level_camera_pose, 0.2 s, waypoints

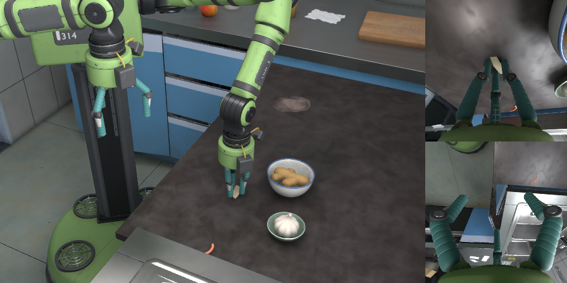R -188 528 805, 0 100 0, 98 0 18, 102. L 53 798 905, 0 100 0, 98 0 -19, 22. Camera 811, 0 59 81, 100 0 0
R453632451500600500598500518102 L513700476500600500598500481022

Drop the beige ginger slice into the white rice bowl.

L513700476500600500598500481019
